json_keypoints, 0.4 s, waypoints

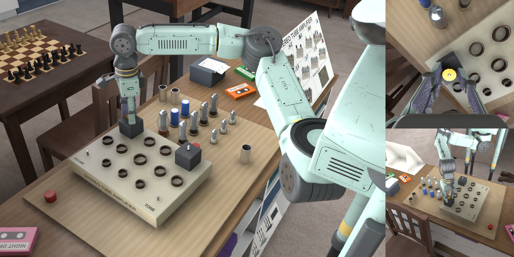R 782 -50 134, 1 0 -100, -78 62 -1, 34. Base. Camera 170 595 785, 40 -67 -62, -84 -54 4
{"arm": {"points": [781.2, -49.8, 254.3, 802.9, -66.8, 134.5, 761.0, -33.5, 134.1]}, "base": [0.0, 0.0, 0.000]}

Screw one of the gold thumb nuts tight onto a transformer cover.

{"arm": {"points": [781.0, -50.2, 252.8, 809.2, -54.5, 132.9, 753.7, -46.7, 132.7]}, "base": [-0.2, -0.1, 0.000]}
